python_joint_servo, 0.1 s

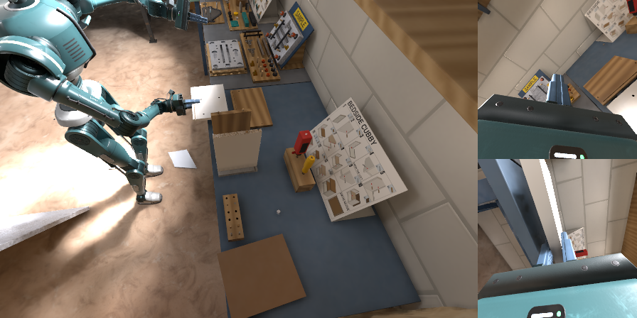R joints 44 10 -104 72 -48 -80 31, 528 -17 881, 100 1 0, 0 0 100, 16. L joints 77 46 -77 113 13 -56 16, 614 132 1214, 96 -21 -21, -29 -50 -82, 0. Torso joints 495. Base. Camera 605 -909 1712, 9 53 -85, 99 -15 1
right.servo_j([0.767, 0.181, -1.824, 1.256, -0.835, -1.403, 0.534])
right.gripper.move(0.016)
left.servo_j([1.342, 0.807, -1.337, 1.977, 0.220, -0.979, 0.281])
left.gripper.move(0.000)
torso.move(0.495)
base.move(0.000, 0.000, 0.000)

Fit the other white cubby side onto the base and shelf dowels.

right.servo_j([0.766, 0.179, -1.826, 1.252, -0.845, -1.408, 0.539])
right.gripper.move(0.000)
left.servo_j([1.299, 0.823, -1.219, 2.040, 0.455, -1.212, 0.519])
